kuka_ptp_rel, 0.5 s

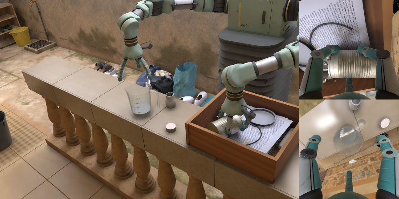R joints 101 37 -102 62 -113 107 135, 619 -329 228, 1 1 -100, 82 57 1, 142, tips 0 -82 147, 71 41 147, -71 41 147. L joints 90 23 -104 70 -113 91 28, 604 162 102, 1 1 -100, 99 15 1, 78, tips 0 33 147, 29 -18 147, -64 -37 149. Torso joints 290. Camera 1414 545 842, -59 -60 -55, -65 75 -12

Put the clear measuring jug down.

L: PTP_REL {A1 3.32, A2 -6.27, A3 -7.46, A4 3.64, A5 -8.78, A6 4.65, A7 9.16}
L: GRIP(63.7)
